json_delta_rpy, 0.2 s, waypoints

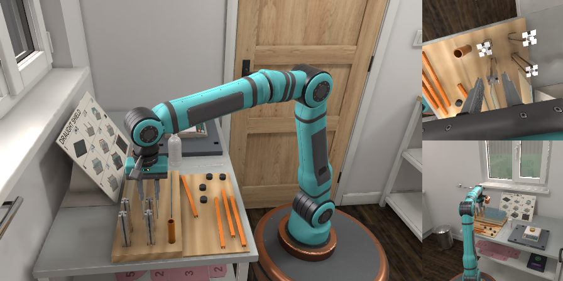R 546 521 962, 0 0 -100, 91 42 0, 33. Base. Camera 154 1159 1572, 27 -82 -50, -95 -33 2

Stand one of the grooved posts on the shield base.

{"arm": {"position": {"x": -1.2, "y": 1.0, "z": -29.6}, "rotation": {"roll": -0.1, "pitch": 0.1, "yaw": 0.5}}, "base": {"forward": -0.2, "left": 0.1, "turn_left": 0.0}}
